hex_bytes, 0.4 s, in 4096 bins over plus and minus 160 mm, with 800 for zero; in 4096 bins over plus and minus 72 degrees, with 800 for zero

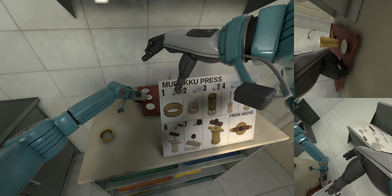R 39 125 252, -29 85 44, -68 -51 52, 96, tips 15 -12 123, 21 106 124, 4 106 125. L -44 437 493, -10 82 57, -98 1 -19, 0, tips 15 -41 123, 17 -53 125, 6 -45 63. Base. Head -10 40. Camera 456, 0 64 77, 100 0 0

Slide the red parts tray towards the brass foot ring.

800800800800800800000800800800800800800800800800800A6E805800800800FFF8047A87CE8188507CE800800800800800800800800
